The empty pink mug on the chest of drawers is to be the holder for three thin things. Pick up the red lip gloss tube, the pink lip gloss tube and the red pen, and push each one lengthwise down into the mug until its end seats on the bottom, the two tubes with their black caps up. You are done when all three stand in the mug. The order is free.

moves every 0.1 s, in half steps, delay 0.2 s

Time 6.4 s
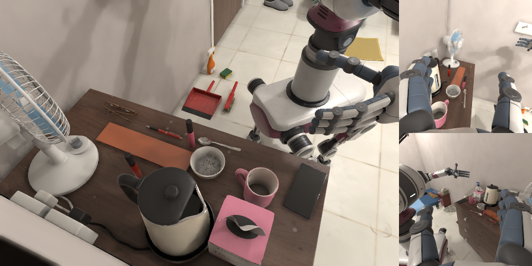C555 R492568465540507409409496460126t500425645i523574647m500574647r477574647e527560573 L557582329404507527526489596126t500576645i523426647m500426647r477426647e686594338

hold
Li500498499r500498499
Li500490495r500490495
Li500486493r500486493
Li500481489r500481489
Li500485491r500485491
Li500488492r500488492
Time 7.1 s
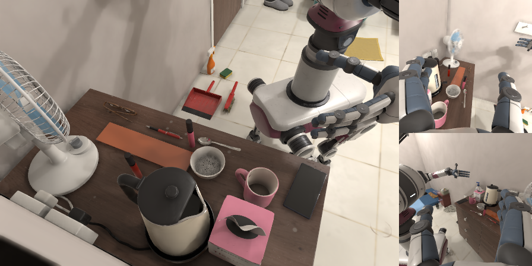C555 R492568465540507409409496460126t500425645i523574647m500574647r477574647e527560573 L557582329404507527526489596126t500576645i523415641m500426647r477415641e686594338

Li500491493r500491493
hold
Lt500499500m500501500
L489506505500498502500t500491500m500509500
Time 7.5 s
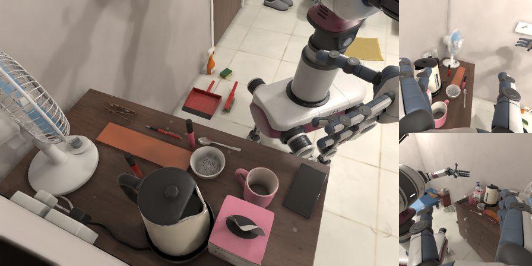C555 R492568465540507409409496460126t500425645i523574647m500574647r477574647e527560573 L557582329404507527526489596126t500576645i523400631m500426647r477400631e686594338

L470518512497496506500t500488500m500512500
L445528523495492507500t500489500m500511500
L425536532495490509500t500491499m500511499
L414538541495490507500t500493500m500511500
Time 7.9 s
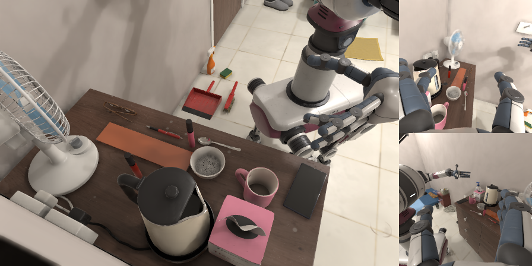C555 R492568465540507409409496460126t500425645i523574647m500574647r477574647e527560573 L552584330403505525524490596112t500566646i523398629m500436647r477398629e685595337

L407538548493490505500t500494500m500511500
L407536550490490499500t500494500m500512499
L406534552491492495500t500493499m500512495
L408536556489492489500t500492499m500512489
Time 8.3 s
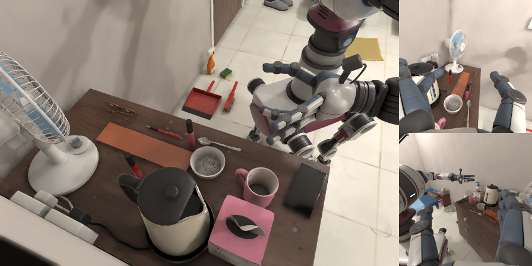C555 R492568465540507409409496460126t500425645i523574647m500574647r477574647e527560573 L534592339402501518518496598091t500558646i523398629m500450647r477398629e673592326

L410540559486488484500t500492500m500513486
L411538563479486475500t500491498m500511489
L415526565474486470500t500491494m500504494
L423522562470486466500t500490491m500503498
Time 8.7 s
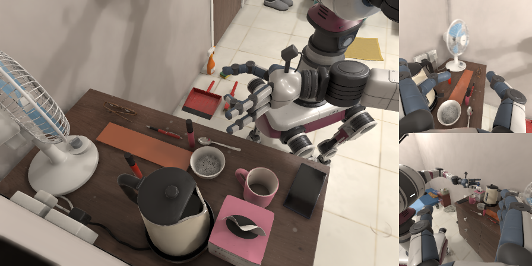C555 R492569465540507409409496460126t500425645i523574647m500574647r477574647e527560573 L515599350401511511511503599065t500550645i523398629m500467634r477398629e648580314

L434518556471488462500t500490488
L444522543475492458500t500488489m500502500
L451530532480494455500t500492497m500504499
L455540522484496452500t500495502i500504504m500513496r500504504
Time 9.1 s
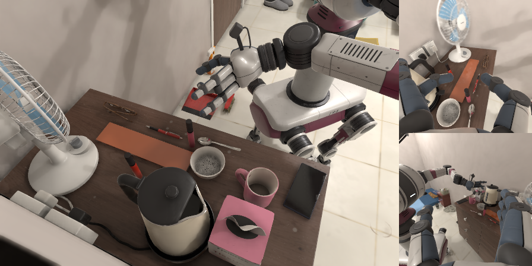C555 R492568465540507409409496460126t500425645i523574647m500574647r477574647e527560573 L499604362407536497506521597047t500536635i523398629m500471631r477398629e617573312

L459548517490500450500t500503501i500499500m500500501r500499500
L462554511492502451500t500501497m500496501r500499499
L465558507494504453500t500499496
L465564505496504451500
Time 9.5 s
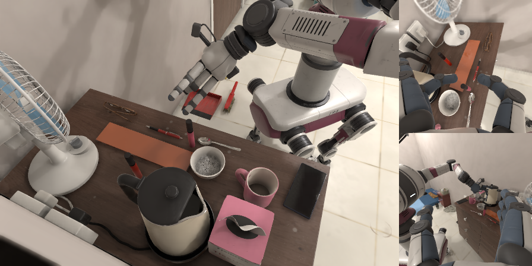C555 R492569465540507409409496460126t500425645i523574647m500574647r477574647e527560573 L490614366425565491513528595037t500532632i523398630m500477630r477398630e595561319

L467570504498504451500
L467574504498506451500r500497497
L467580504498506451500t500499500
L469588502496506453500
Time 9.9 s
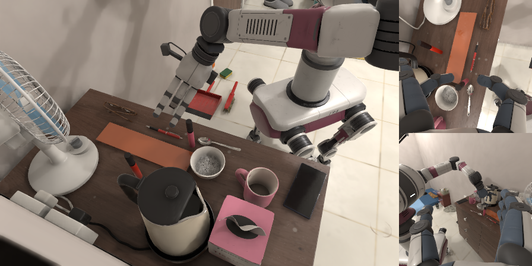C555 R492568465540507409409496460126t500425645i523574647m500574647r477574647e527560573 L483629367452587491526524594040t500530629i523398630m500472630r477400631e578556329

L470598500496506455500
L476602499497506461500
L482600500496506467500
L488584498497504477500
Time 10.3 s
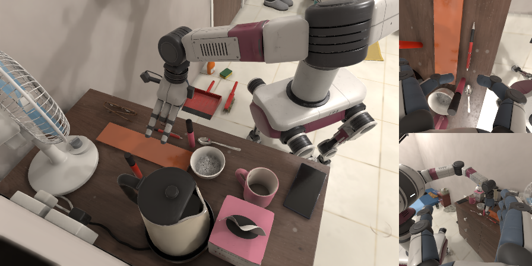C555 R492568465540507409409496460126t500425645i523574647m500574647r477574647e527560573 L478648367484598491537515592039t500529629i523398630m500472630r477400631e560565343

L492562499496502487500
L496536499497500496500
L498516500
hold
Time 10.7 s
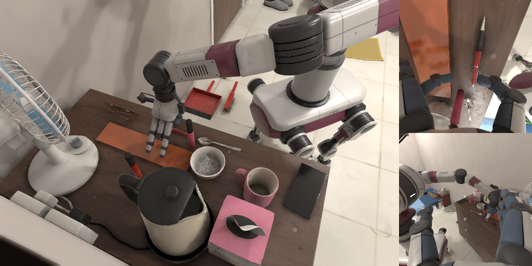C555 R492568465540507409409496460126t500425645i523574647m500574647r477574647e527560573 L476664367499599490541510590039t500529629i523398630m500472630r477400631e550580356

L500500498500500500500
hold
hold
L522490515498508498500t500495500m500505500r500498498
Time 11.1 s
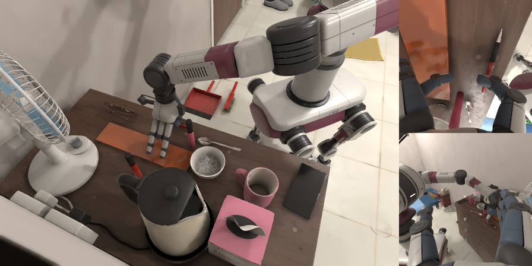C555 R492568465540507409409496460126t500425645i523574647m500574647r477574647e527560573 L476666367499599489541510590039t500529629i523398630m500472630r477400631e549581357

L542484530499514496500
L552492535499516496500m500505500
L546506530499514496500t500497500m500504500
L528510520498510498500
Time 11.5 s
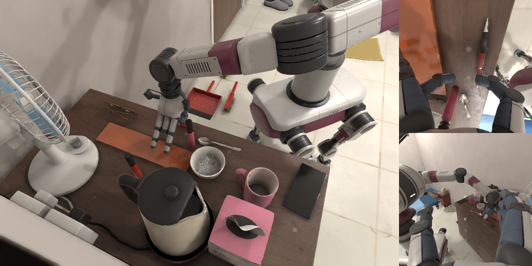C555 R492568465540507409409496460126t500425645i523574647m500574647r477574647e527560573 L481664371500599488547510588032t500526629i523398630m500476630r477400632e551578354

Lt500501499i500499499
Lt500498498i500501501m500507497r500499499
Lt500500499i500499499m500502500r500497497
L500500500t500497499i500501500m500505498r500498499
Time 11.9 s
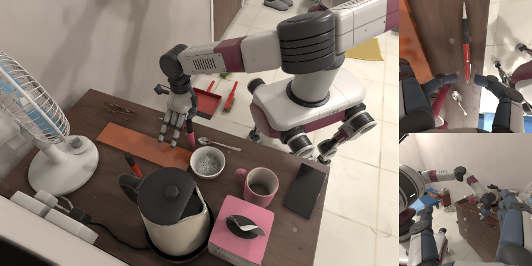C555 R492568465540507409409496460126t500425645i523574647m500574647r477574647e527560573 L486665375500599487552511584027t500524629i523398630m500479630r477401632e553576352

L500502500t500500501i500499499m500499501r500496497
L502506500500500498500t500498501i500497497m500497501
L502512500t500499501i500497498
L502512500i500496496m500498501
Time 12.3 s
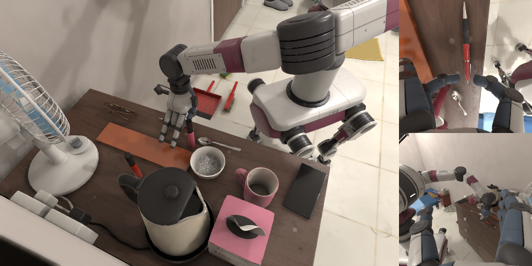C555 R492568465540507409409496460126t500425645i523574647m500574647r477574647e527560573 L486665375500599487552511585022t500523628i523401632m500483629r477399630e553576352

L502512500i500497498r500498498
L502512500
L500512500
L500512500
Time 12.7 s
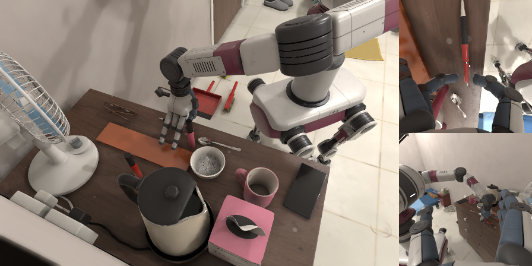C555 R492568465540507409409496460126t500425645i523574647m500574647r477574647e527560573 L487668375501599487553510584024t500522629i523397629m500480630r477399631e552577352

L500512500
L500512500
L500512500
L500500500
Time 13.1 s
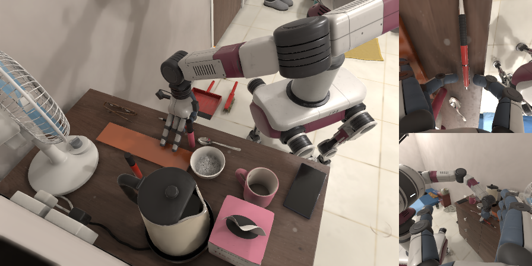C555 R492568465540507409409496460126t500425645i523574647m500574647r477574647e527560573 L487670375501599487552510585024t500522629i523398630m500480630r477399631e552579353

hold
hold
hold
hold
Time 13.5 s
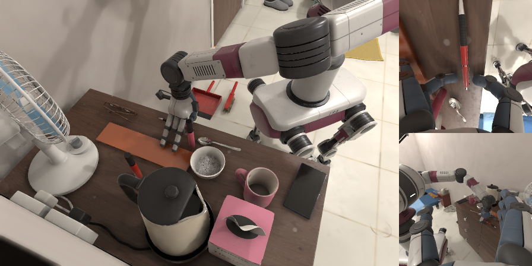C555 R492569465540507409409496460126t500425645i523574647m500574647r477574647e527560573 L487670375501599488553510585024t500522628i523398630m500480630r477399631e552579353

hold
Lt500495500m500505500r500498498
hold
L500500500m500505500
Lt500497500m500505500
Lt500497500m500505500
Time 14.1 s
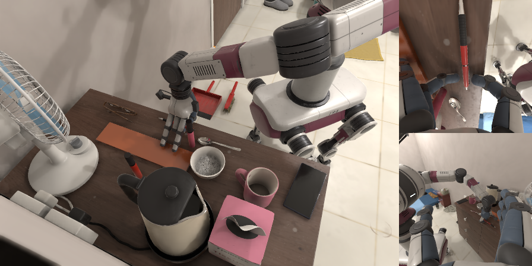C555 R492568465540507409409496460126t500425645i523574647m500574647r477574647e527560573 L487670375501599488552510585018t500519629i523398630m500483630r477400631e552579353

Lt500497500m500505500
Lt500496500m500505500
Lt500496500m500505500
Lt500499498m500503498r500498498
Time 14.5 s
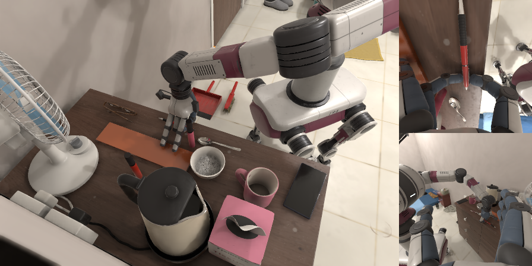C555 R492568465540507409409496460126t500425645i523574647m500574647r477574647e527560573 L487670375501599487552510584009t500516629i523398630m500489631r477400631e552579353

Lt500497497i500502501m500506496r500501500
Lt500494495i500505504m500510493r500504503
Lt500493495i500507506r500505504
Lt500491495i500507505m500511495r500504503
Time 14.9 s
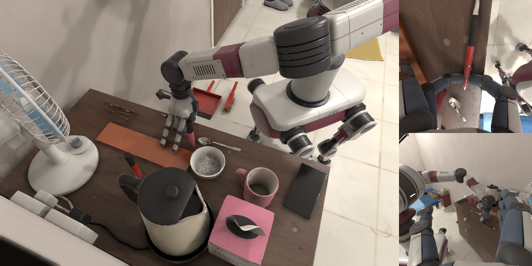C555 R492568465540507409409496460126t500425645i523574647m500574647r477574647e527560573 L487670375501599487552510585006t500515629i523399631m500491630r477401633e552579353

Li500507505r500504502
L500498502m500510495r500503502
L502486502500502498500i500507505r500503502
L502468502498504498500
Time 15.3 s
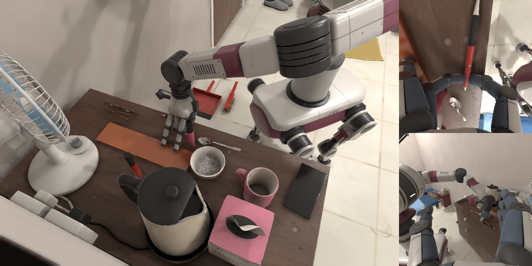C555 R492568465540507409409496460126t500425645i523574647m500574647r477574647e527560573 L487670374500599487552511584005t500515630i523404635m500492630r477408638e552579353

L500442498494508499500i500507504
L502418498490512501500
L504398497484516500500i500504503
L505388495480522499500t500491494i500505503
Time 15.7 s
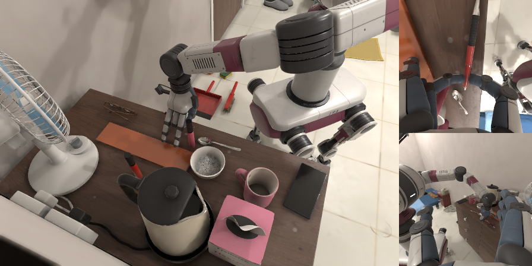C555 R492569465540507409409496460126t500425645i523574647m500574647r477574647e527560573 L487663375500599485555512583005t500515630i523412640m500492630r477414642e552574352

L507382491474526499500i500503502m500510495
L510382487470528498500i500499499
L515388482466532498500i500499499
L519400476464534497500
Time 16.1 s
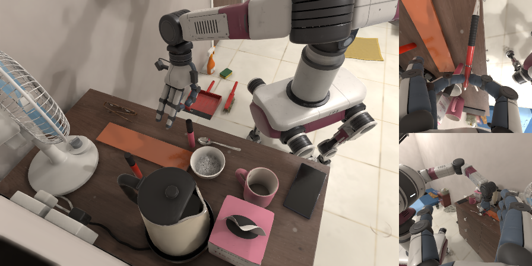C555 R492568465540507409409496460126t500425645i523574647m500574647r477574647e527560573 L488640373497596471567524571005t500515630i523417644m500492630r477414642e555559353

L524418469462536499500i500502501
L527438465462536499500
L529458461462536499500i500503501
L530474460464536499500
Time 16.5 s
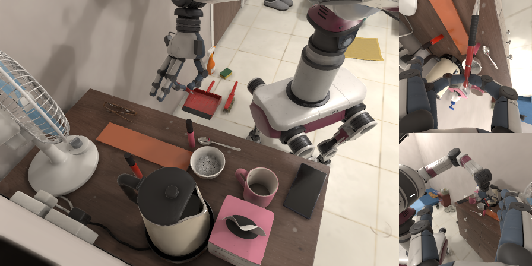C555 R492568465540507409409496460126t500425645i523574647m500574647r477574647e527560573 L492618368487585449581538544005t500515630i523416643m500492630r477414642e560543354

L532486456464536499500
L535494452462536499500i500503501
L539500449462536499500
L539502447462536499500
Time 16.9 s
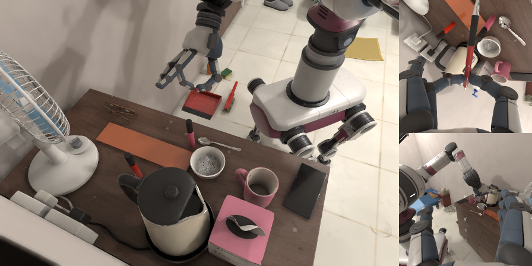C555 R492568465540507409409496460126t500425645i523574647m500574647r477574647e527560573 L498611359471569434589546509005t500515630i523420644m500492630r477414642e568535351

L542504443462536499500e538490469
L544504439462536499500e541496465
L547504434462536499500e550496458
L550502428462536499500e559500453
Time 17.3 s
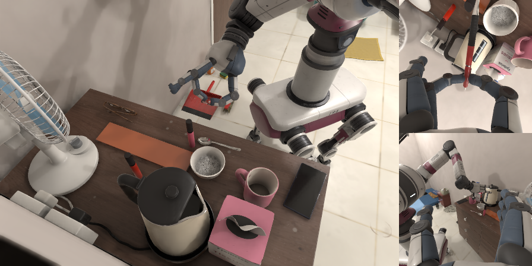C555 R492568465540507409409496460126t500425645i523574647m500574647r477574647e527560573 L506611348452549427586543472005t500515630i523422645m500492630r477414642e576532346

L555504420462536499500
L560504413462536499500
L563506407464538499500e593506450
L562510411464536499500e593512452
